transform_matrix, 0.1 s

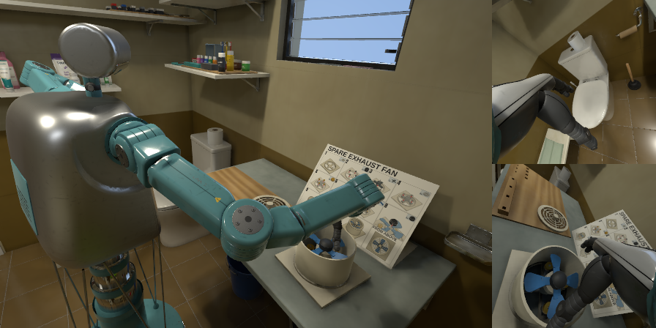R 419 -577 147, 0 0 -100, 80 61 0, 96, tips 15 -36 106, 21 130 107, 4 131 108. L 365 446 157, 0 0 -100, -91 -42 0, 96, tips 15 12 123, 21 -106 124, 4 -106 125. Base. Camera -194 -767 627, 69 59 -42, 66 -75 4
right matrix: -0.606 0.795 0.001 0.419 0.795 0.606 0.001 -0.577 0.000 0.001 -1.000 0.147; gripper: 0.096; thumb: 0.015 -0.036 0.106; index: 0.021 0.130 0.107; middle: 0.004 0.131 0.108
left matrix: 0.424 -0.906 0.002 0.365 -0.906 -0.424 -0.003 0.446 0.003 -0.001 -1.000 0.157; gripper: 0.096; thumb: 0.015 0.012 0.123; index: 0.021 -0.106 0.124; middle: 0.004 -0.106 0.125
base: 0.000 0.000 0.000

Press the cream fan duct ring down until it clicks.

right matrix: -0.606 0.795 0.000 0.418 0.795 0.606 0.000 -0.578 0.000 0.000 -1.000 0.125; thumb: 0.015 -0.037 0.106; index: 0.022 0.130 0.107
left matrix: 0.424 -0.906 0.002 0.366 -0.906 -0.424 -0.003 0.446 0.003 0.000 -1.000 0.157
